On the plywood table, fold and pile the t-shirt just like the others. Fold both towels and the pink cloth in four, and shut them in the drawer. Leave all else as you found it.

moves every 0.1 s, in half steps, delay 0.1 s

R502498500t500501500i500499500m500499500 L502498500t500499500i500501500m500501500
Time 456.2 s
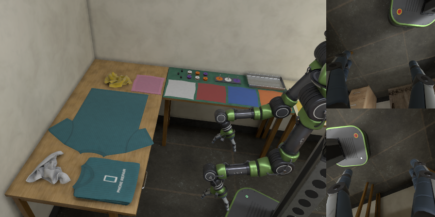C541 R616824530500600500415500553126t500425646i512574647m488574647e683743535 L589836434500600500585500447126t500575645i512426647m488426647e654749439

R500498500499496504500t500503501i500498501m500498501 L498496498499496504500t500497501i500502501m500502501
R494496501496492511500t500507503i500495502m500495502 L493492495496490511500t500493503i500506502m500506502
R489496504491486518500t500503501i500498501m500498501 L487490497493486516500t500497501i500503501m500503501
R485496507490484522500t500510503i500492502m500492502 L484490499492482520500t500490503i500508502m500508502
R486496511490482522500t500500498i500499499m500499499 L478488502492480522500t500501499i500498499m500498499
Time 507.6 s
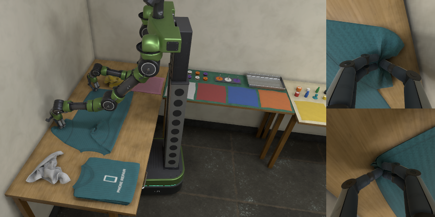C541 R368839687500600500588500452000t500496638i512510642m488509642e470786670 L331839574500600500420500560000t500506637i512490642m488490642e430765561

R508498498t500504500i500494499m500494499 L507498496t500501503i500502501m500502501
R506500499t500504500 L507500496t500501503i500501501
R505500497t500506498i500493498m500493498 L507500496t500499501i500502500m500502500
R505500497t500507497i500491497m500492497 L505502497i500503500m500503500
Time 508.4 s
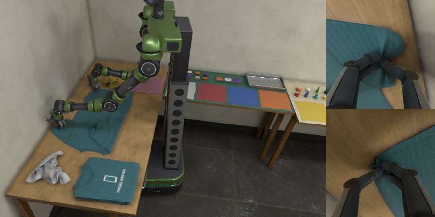C541 R370839687500600500588500452000t500496640i512508644m488507644e471786670 L332839574500600500420500561000t500506641i512493644m488492644e431766560

Rt500512494i500488495m500489495 Lt500486493m500511495
L507504496t500486493i500512495m500512495
L507504496
hold
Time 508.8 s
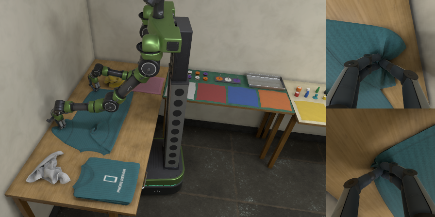C541 R370839686500600500588500452000t500496640i512508644m488507644e472786670 L333839573500600500420500561000t500506641i512493644m488493644e432767560

L505504497
hold
Lt500485493
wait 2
Lt500485492i500512495m500512495
hold
R504500499 L506498499
R506498499 L510488498i500513494m500513494
R508492498 L514476497500498500500
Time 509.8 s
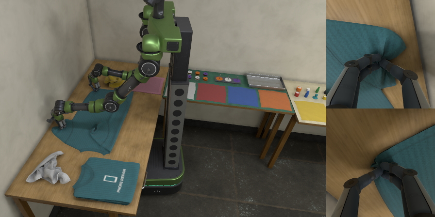C541 R370839686500600500588500452000t500496640i512508644m488507644e472786670 L333839573500600500420500560000t500506642i512493644m488493644e433767560

R508488498500498500500 L516464497
R508484498t500513494m500488495 L518456496500496500500
R508484500 L522454496500496500500
R510484500 L524452497500496500500
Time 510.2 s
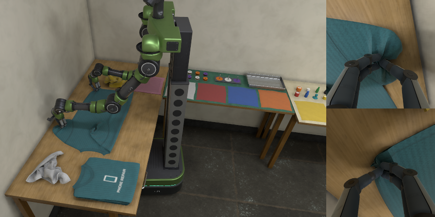C541 R371837686500600500588500453000t500496641i512508644m488507644e473786670 L336834572500600500420500559000t500506642i512493644m488493644e437770560

R510484498t500513493i500487494m500487494 L526450497500496500500
R512482498 L530450496500496500500
R512480498500498500500 L534450495500496500500
R514480499 L538450494500496500500
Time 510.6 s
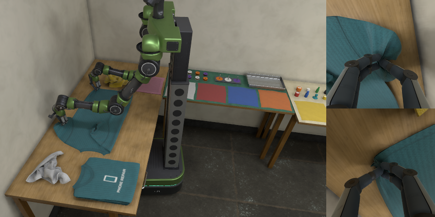C541 R373835686500600500588500453000t500497641i512508644m488507644e474786670 L340826572500600500418500558000t500506642i512493644m488493644e442773560

R514480499 L542450494500496500500
R516482499 L546452495500496500500
R518482498 L550452494500496498500
R520484498 L552454494500496498500
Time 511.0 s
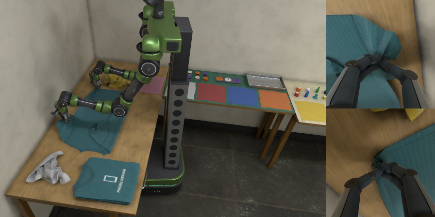C541 R374832686500600500589500454000t500497641i512508644m488507644e476787670 L345819571500600500417500556000t500506642i512493644m488493644e446776560

R520484498500498500500 L556458493500494498500
R522484498 L560460492500494500500
R522486498 L564464491
R524486497 L565468491500496500500
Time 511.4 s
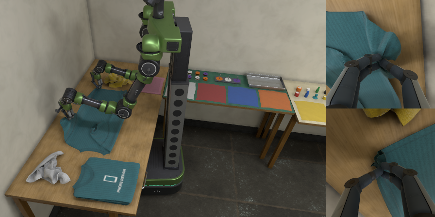C541 R378829686500600500589500455000t500497641i512508644m488507644e479787670 L355811570500600500415500553000t500506642i512493644m488493644e454780559

R524488497500498500500 L568472492500496500500
R524490497 L568478492500494498500
R526492497 L570484492
R526494497 L570488492500494498500
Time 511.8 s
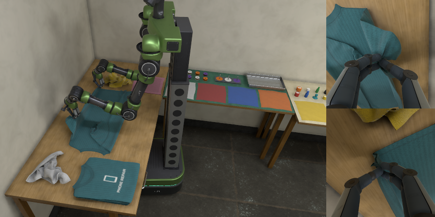C541 R381828685500600500589500455000t500497641i512508644m488507644e483787669 L366807569500600500414500551000t500506642i512493644m488493644e463783559

R526496497500498500500 L572494492
R526498497 L572500492500494500500
R526500499 L572506492
R526502499 L571510490500494500500
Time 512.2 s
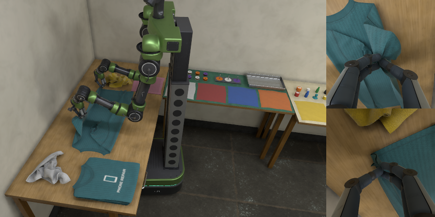C541 R385827685500600500590500456000t500497641i512508644m488507644e486787669 L377806567500600500412500548000t500506642i512493644m488493644e473785559

R524502499 L569516490
R524504497500498500500 L565520491500494500500
R522506498 L564526493
R522508498 L560530492500496498500
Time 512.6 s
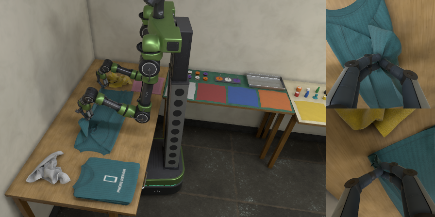C541 R389828684500600500590500457000t500497641i512508644m488507644e490787668 L388809566500600500411500546000t500506642i512493644m488493644e484787559

R520510498 L558534492500496498500
R520510498 L554536493500496498500
R518510498500498500500 L550538494500494500500
R518512498 L546540495
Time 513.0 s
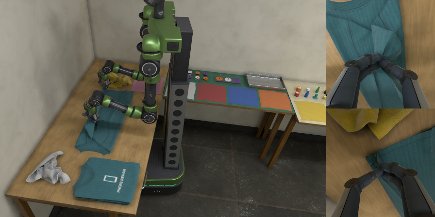C541 R392830684500600500590500457000t500497641i512508644m488507644e493787668 L397815565501600500410501544000t500506642i512493644m488493644e495787559

R516512499 L544542495500496500500
R514514499 L540544496500496500500
R512514500 L536544495500496500500
R512514500 L532544496500496500500
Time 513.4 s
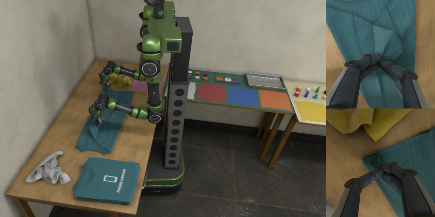C541 R394832684500600500591500458000t500497641i512508644m488507644e496786668 L403821564500600500409500542000t500506642i512493644m488493644e504786559

R512514498500498500500 L528544496500496500500
R510512498 L526542497500496500500
R508512498 L522540498
R508512500 L520540498500496502500
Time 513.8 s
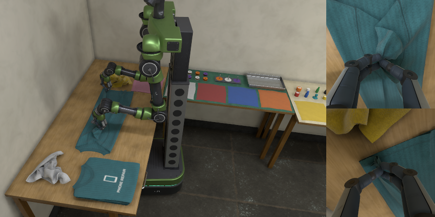C541 R396834684500600500591500459000t500497641i512508644m488507644e498786668 L408829563501600500408501540000t500506642i512493644m488493644e509785559

R506512501 L516536499
L514530497
R504504499
L504508499
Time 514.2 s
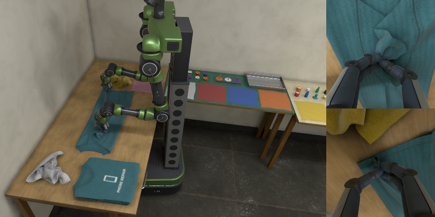C541 R397836684500600500591500459000t500497641i512508644m488507644e498786668 L410834563500600500408500538000t500506642i512493644m488493644e512785560

hold
hold
hold
R504500499t500511494i500488495m500489495 L504498499t500487493i500511495m500511495
R506500499t500509496i500490496m500491496 L506498499t500489495i500509496m500509496
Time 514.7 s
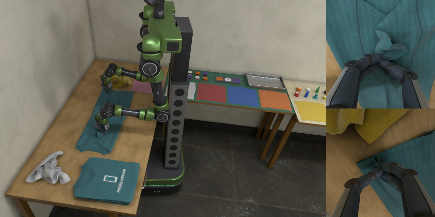C541 R397836683500600500591500459000t500497641i512508644m488507644e499786668 L410835563500600500408500538000t500506642i512493644m488493644e513784560

R508500498t500504499i500494498m500495498 L507498496t500493497i500506498m500506498
R507500496t500494502i500502500m500503500 L507500496t500504502i500497501m500497501
R507500496t500486504i500508502m500509502 L507500496t500511503i500491502m500491502
R507500496t500487504 L508500498t500511503i500491502m500491502
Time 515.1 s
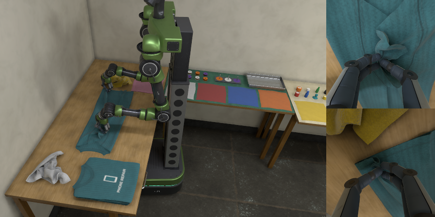C541 R398836683500600500591500459002t500491643i512511645m488510645e500786668 L411835563500600500408500538003t500510643i512490645m488490645e513784560

R507498496t500487503i500510502m500511502 L508498498t500513502i500489501m500489501
R508498498t500494501i500505501m500506501 L508498498t500506501i500495501m500495501
R508498498t500493500i500507500m500507500 L507498496t500507500i500493500m500493500
R508498498t500497500i500504500m500503500 L507500496t500504500
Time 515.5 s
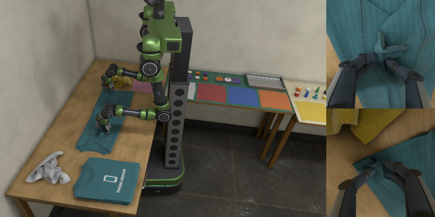C541 R399836683500600500591500459024t500479645i512520647m488520647e501786668 L412835562500600500408500538024t500521645i512480647m488480647e514784560

R507498496t500493500i500507500m500506500 L507500496t500506500i500493500m500493500
R509500496t500495500m500505500 L510500498
R513500495 L515500495
R518500496 L521500494
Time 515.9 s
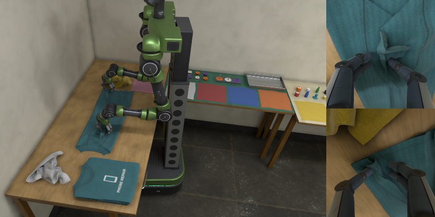C541 R400836682500600500591500459036t500473645i512526647m488526647e502786668 L413835562500600500408500538036t500527645i512474647m488474647e516784560

R520500498 L527500492
R522500498 L529500492
R522498498 L529500490
R522498498 L531500490
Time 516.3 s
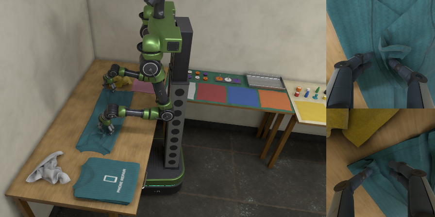C541 R403836682500600500591500459037t500472645i512526647m488526647e505785667 L417835560500600500408500538037t500528645i512474647m488473647e520782561

R522500498 L531500490
R522500498 L529500490
R522500498 L529502490
R524500497 L529502490
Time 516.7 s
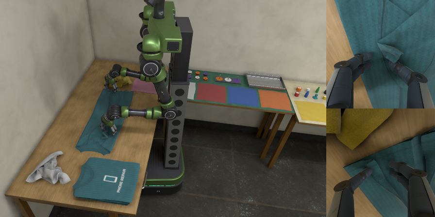C541 R406836681500600500591500459037t500472645i512526647m488526647e508784667 L422835559500600500408500538037t500528645i512474647m488473647e523781563

R522500496 L529502492
R522498496 L529500492
R522500498 L529500492
R524500497 L529500490
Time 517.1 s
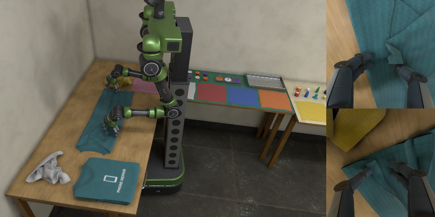C541 R410836681500600500591500459037t500472645i512526647m488526647e512783667 L427836557500600500408500538037t500528645i512474647m488473647e528779565

R522500498 L529500490
R522500498 L527500491
L521500494
hold
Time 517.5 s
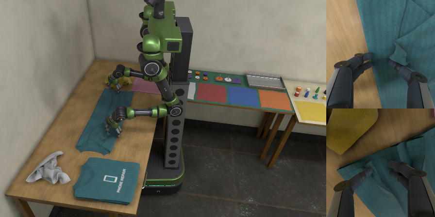C541 R414836680500600500591500459037t500472645i512526647m488526647e515782667 L431836556500600500408500538037t500528645i512474647m488473647e531777568

hold
hold
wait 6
R502498500
R502492500e500494500 L500494500e500494498
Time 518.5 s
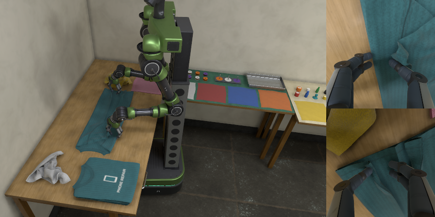C541 R414836680500600500591500459037t500472645i512526647m488526647e516782667 L431836556500600500408500538037t500528645i512474647m488473647e532777568

R502478500e500480500 L500480500e500480498
R500460500e500464500 L500460500e500464498
R500442500e500452500 L502442500e500452500
R500436500e500446500 L502436500e500446500
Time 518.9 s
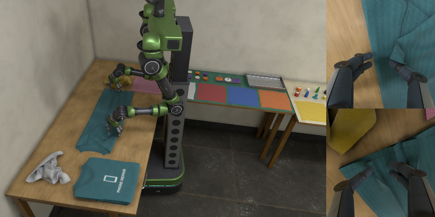C541 R414831680500600500591500459037t500472645i512526647m488526647e516777667 L431830556500600500408500538037t500528645i512474647m488473647e532773568

R500436500e500444500 L502438500e500444500
R500440500e500444500 L500440500e500444498
R500444500e500444500 L500444500e500444498
R500446500e500444500 L500446500e500444498
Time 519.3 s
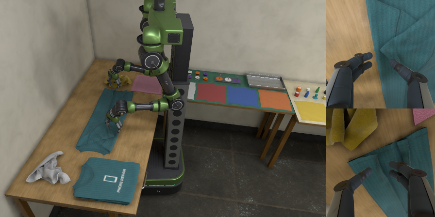C541 R414821680500600500591500459037t500472645i512526647m488526647e516768667 L431821556500600500408500538037t500528645i512474647m488473647e532764568

R502450500e500444500 L500450500e500444498
R502460500e500446500 L500460500e500446498
R502476500
L502490500
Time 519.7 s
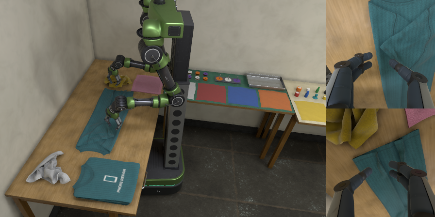C541 R414814680500600500591500459037t500472645i512526647m488526647e516762667 L431814556500600500408500538037t500528645i512474647m488473647e532757568

hold
hold
hold
R500498498498500500500 L500498500
R500498492492506502500 L495500503
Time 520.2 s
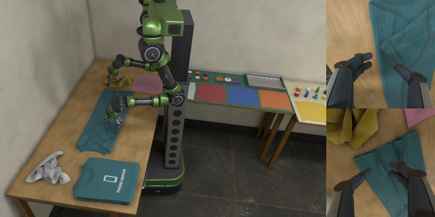C541 R414814680500600500591500459037t500472645i512526647m488526647e516759667 L431813556500600500408500538037t500528645i512474647m488473647e532755568

R498500482486512503500 L489502504500504500500
R497500474480518502500 L485506505
R494502469478522502500 L483506506500506500500
R491500465476522503500 L481508506
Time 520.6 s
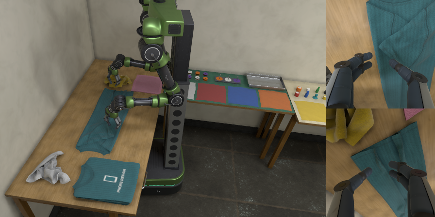C541 R413814677499600491587497451037t500472645i512526647m488526647e515760667 L429814556500600500408500540037t500528645i512474647m488473647e530756567

R489500464474524503500 L480508504500506500500
R488498462474524503500 L480510504
R488498462472526504500 L478510504500506500500
R488498462472526502500 L477510507500506500500
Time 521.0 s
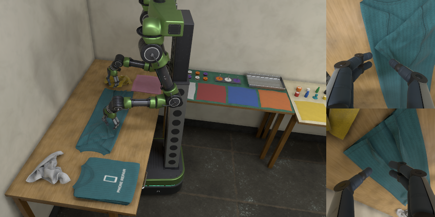C541 R411814670495597477580491441037t500472645i512526647m488526647e514760667 L426816557500600500409500542037t500528645i512474647m488473647e527757566

R486496460472528502500 L477510507500506500500
R484494460472528502500 L475510509500506500500
R484492460471530500500 L475510509500506500500
R482492461469530500500 L475510509500506502500
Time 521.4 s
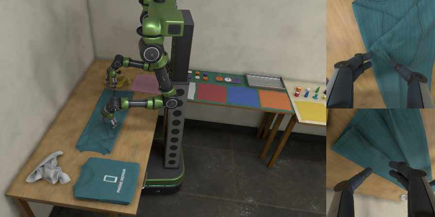C541 R409813664489592463570481431037t500472645i512526647m488526647e513760668 L422818558500600500411500546037t500528645i512474647m488473647e523759564

R482490461469530500500 L473508509500506502500
R480490461469532500500 L473508509500506500500
R480488463469532498500 L473508509500508500500
R478486464469534498500 L473510509500508500500
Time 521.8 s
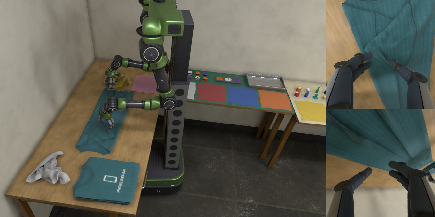C541 R405812657482585451557468424037t500472645i512526647m488526647e512761668 L417819560500600500413500549037t500528645i512474647m488473647e518760562

R477486466467534497500 L472510512500508500500
R477486466467536497500 L470508512500508500500
R477484468467536497500 L470508514
R476482470469536496500 L470508514500506500500
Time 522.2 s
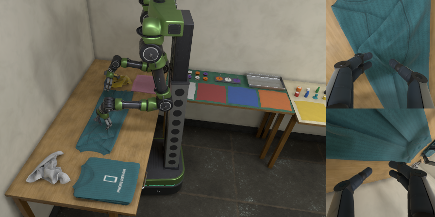C541 R401809651472575440541453422037t500472645i512526647m488526647e510761668 L413821562500600500415500553037t500528645i512474647m488473647e513762561

R476482472468536494500 L470508514500508500500
R474482475468538492500 L470506514500508502500
R474484475468538492500 L468506515500508502500
R475484477468538492500 L469506517500508500500
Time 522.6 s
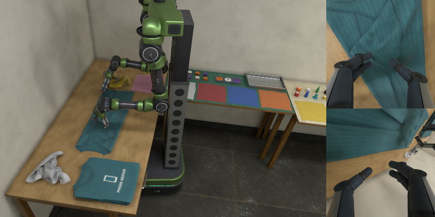C541 R396806646462565435523438425037t500472645i512526647m488526647e508762669 L408822564500600500417500556037t500528645i512474647m488473647e508763560

R475484478469538490500 L469506519500508500500
R476484482469540490500 L469506519500508500500
R474486485469540488500 L469504519500508500500
R475486487469540488500 L469504519500508500500
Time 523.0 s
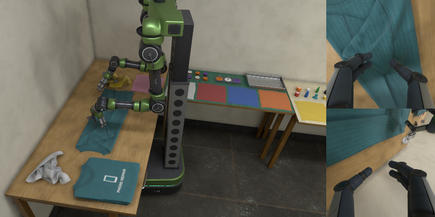C541 R392804643450556434503425434037t500472645i512526647m488526647e506762669 L402823567500600500420500560037t500528645i512474647m488473647e502764559

R475488489469540488500 L467504521500508500500
R478488490471540486500 L467504521500508500500
R480490492471540486500 L467502521500508502500
R480492494472542483500 L470502522500508502500
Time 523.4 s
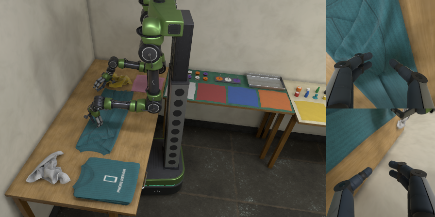C541 R387802642440550438484416449037t500472645i512526647m488526647e504763669 L397824570500600500423501563037t500528645i512474647m488473647e496764559

R481494496472542483500 L468500523500508502500
R481496498472542481500 L468500525500508500500
R484496499474540481500t500499500i500501500m500501500 L468498525500508500500t500501500i500499500m500499500
R484498499474540481500 L469500527500510500500
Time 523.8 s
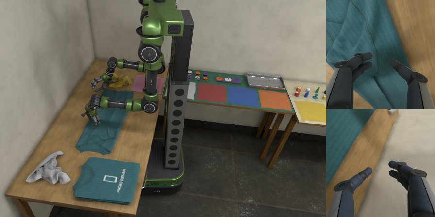C541 R384801641432547444467412466037t500472645i512526647m488526647e503763670 L392824574500600500425500566037t500528645i512474647m488473647e492765559

R488500500476540480500 L468498525500510500500
R490502500475540478500 L471498526500508500500
R492504502475540478500 L471496526502508500500
R493506504477540476500 L471498528502508500500
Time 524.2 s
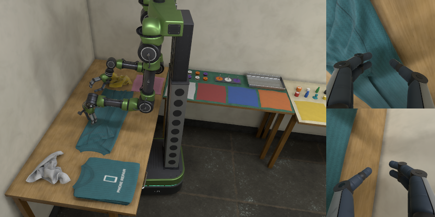C541 R381801641425549455450414491038t500471645i512527647m488527647e501763670 L386824579500600499429501570039t500529645i512473647m488473647e485764559

R495508503477540476500 L471496528500508500500
R496510503479540476500 L471496528500508500500
R501512504481538475500 L471494528500508502500
R503512504481538475500 L473496530500508502500
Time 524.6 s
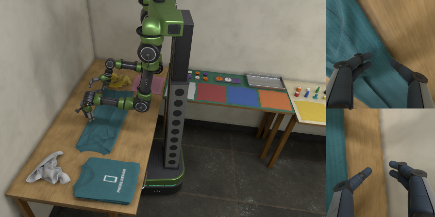C541 R380803642423554466439422513039t500471645i512527647m488527647e499764670 L381824583500600500432501574039t500529645i512473647m488473647e479764560

R505512503480538473500 L473494530500508502500
R506512501482538473500 L473494530500508500500
R508514500482536473500 L471492530500508500500
R512514500484536473500 L473492530500508500500
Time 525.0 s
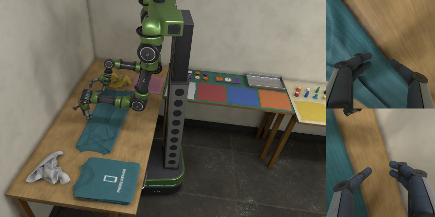C541 R381806643426563476433434535039t500471645i512527647m488527647e497764670 L376823588500600500436500577039t500529645i512473647m488473647e473763561

R515514501484534473500 L476492531500508500500
R516514501486534472500 L478492531500508500500
R518514498486534470500 L478490531500508500500
R520514498488534470500 L478492531500508500500
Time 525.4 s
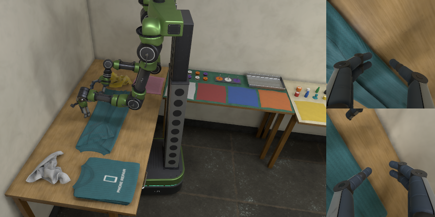C541 R383809643432572485433448553039t500471645i512527647m488527647e495764670 L372822593500600499439501579039t500529645i512473647m488473647e468762563

R522514498488532470500 L478490531502508500500
R522512496490530471500 L480490533502508500500
R524512495490530471500 L480488531500508502500
R525512495490530471500 L482490530500506502500
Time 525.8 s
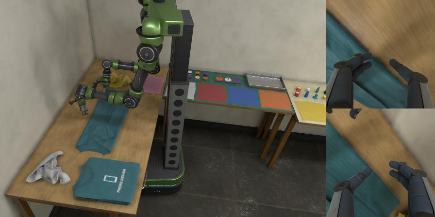C541 R386811643442581490435461566039t500471645i512527647m488527647e493764670 L369821598501600500442500582039t500529645i512473647m488473647e464761564

R527512494492530471500 L480488531500506502500
R529510494492528471500 L482488532500506500500
R529508494494526471500 L484490530500508500500
R529506492494526473500 L484488530
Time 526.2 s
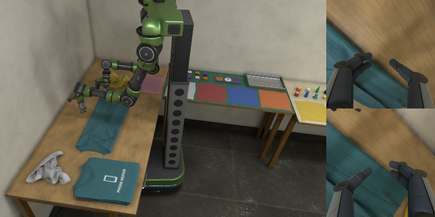C541 R391813642456590496443476579039t500471645i512527647m488527647e491764670 L365819603500600500446500584039t500529645i512473647m488473647e458759567

R529504492494526473500 L486490529500506500500
R531504492494524473500 L486488529500506500500
R531504492494524473500 L487488527500506500500
R531502492497522474500 L487488527500506500500
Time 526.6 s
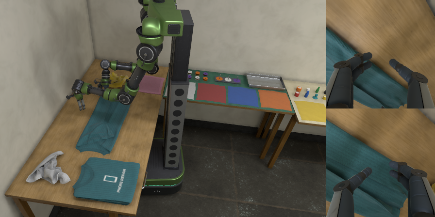C541 R396814641470595498452487587039t500471645i512527647m488527647e490764670 L363818608500600499449501586039t500529645i512473647m488473647e455757569

R531502490497522474500 L487488527502506500500
R529500490497520474500 L489490527502506500500
R529498490499520476500 L489488527500506502500
R527496492499518476500 L491488524500506502500
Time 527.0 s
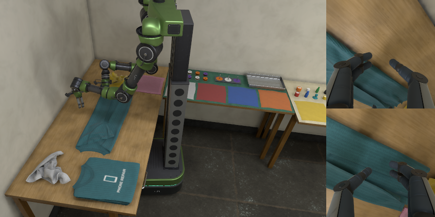C541 R401815639484599499461494592039t500471645i512527647m488527647e489765670 L360816612500600500452500588039t500529645i512473647m488473647e451755571

R529496492500518478500 L491490524
R527496492500518478500 L492488522500504500500
R525496491500516480500 L492490522500504500500
R519496492499510486500
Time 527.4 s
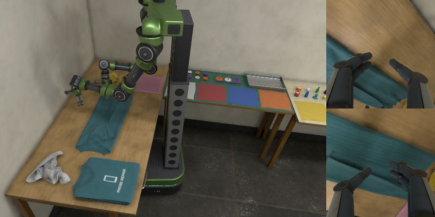C541 R406814638496600500470499595039t500471645i512527647m488527647e487765669 L359815616500600500454500589039t500529645i512473647m488473647e449754573

R511498496
L500496502
hold
hold
hold
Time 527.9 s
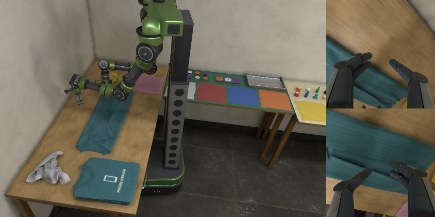C541 R407814638500600500472500596039t500471645i512527647m488527647e487765669 L358814617500600500455500589039t500529645i512473647m488473647e448753573

hold
B499500499
B498500492
B496500480
B493501464
